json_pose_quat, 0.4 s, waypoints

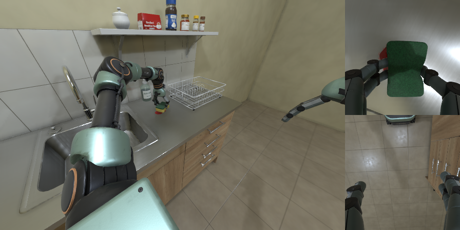R 612 5 246, 0 0 -100, 0 100 0, 126, tips 0 -75 146, 12 74 147, -12 74 147. L 500 689 59, 16 6 -99, 40 -92 1, 48, tips 0 36 145, 12 -29 146, -12 -29 146. Camera 109 72 472, 51 65 -57, 78 -62 0
{"right": {"position": [0.612, 0.005, 0.246], "rotation": [0.001, 0.000, -1.000, 0.001], "gripper": 0.126, "thumb": [0.000, -0.075, 0.146], "index": [0.012, 0.074, 0.147], "middle": [-0.012, 0.074, 0.147]}, "left": {"position": [0.500, 0.689, 0.059], "rotation": [0.014, -0.975, -0.204, -0.083], "gripper": 0.048, "thumb": [0.000, 0.036, 0.145], "index": [0.012, -0.029, 0.146], "middle": [-0.012, -0.029, 0.146]}}

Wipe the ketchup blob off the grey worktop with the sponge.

{"left": {"position": [0.481, 0.750, 0.043], "rotation": [0.022, -0.968, -0.235, -0.085], "gripper": 0.033, "thumb": [0.000, 0.031, 0.144], "index": [0.012, -0.025, 0.145], "middle": [-0.012, -0.025, 0.145]}}
